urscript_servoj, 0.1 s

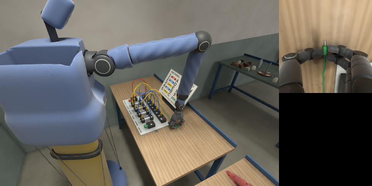R joints -5 104 -75 111 -11 -6 -13, 158 -770 852, -1 0 -100, -30 95 0, 11, tips 0 -19 158, 15 15 160, -15 12 160. Torso joints 926. Base. Camera -715 -431 1847, 82 -1 -57, -3 -100 -2
servoj([-0.0847, 1.8201, -1.3035, 1.9309, -0.1859, -0.1103, -0.2188])
rq_move(237)
set_thumb([0.000, -0.019, 0.158])
set_index([0.015, 0.015, 0.160])
set_middle([-0.015, 0.012, 0.160])
set_torso([0.926])
set_base([0.000, 0.000, 0.0000])

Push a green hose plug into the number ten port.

servoj([-0.0850, 1.8154, -1.3032, 1.9271, -0.1855, -0.1113, -0.2207])
rq_move(238)
set_thumb([0.000, -0.019, 0.159])
set_index([0.015, 0.016, 0.160])
set_middle([-0.015, 0.010, 0.160])
set_base([0.000, 0.000, -0.0001])
